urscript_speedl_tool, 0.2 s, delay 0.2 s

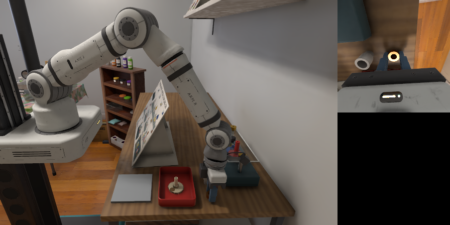R 144 505 501, -1 100 0, 2 0 -100, 29. Base. Camera 1324, 0 39 92, 100 -1 0

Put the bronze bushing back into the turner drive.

speedl(in_tool([0.005, -0.009, -0.133, 0.00, 0.00, 0.00]), a=5)
rq_move(253)
set_base([0.000, 0.000, 0.00])
